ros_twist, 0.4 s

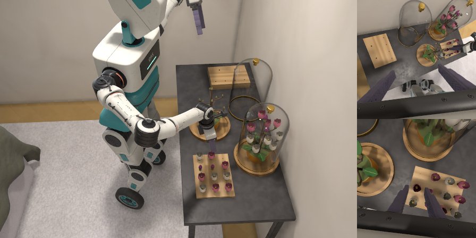R 498 -125 127, 18 10 -98, 50 -87 0, 46. L 281 325 445, 33 -27 -90, 18 -92 34, 128. Base. Camera 677 -1008 1336, -24 61 -75, 93 36 -1

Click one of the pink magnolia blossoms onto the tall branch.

right_twist: {linear: {x: 0.004, y: -0.006, z: -0.087}, angular: {x: 0.00, y: 0.00, z: 0.02}}
right_gripper: {position: 0.046}
left_twist: {linear: {x: 0.000, y: 0.000, z: 0.000}, angular: {x: 0.00, y: 0.00, z: 0.00}}
left_gripper: {position: 0.128}
cmd_vel: {linear: {x: 0.000, y: 0.000}, angular: {z: 0.000}}
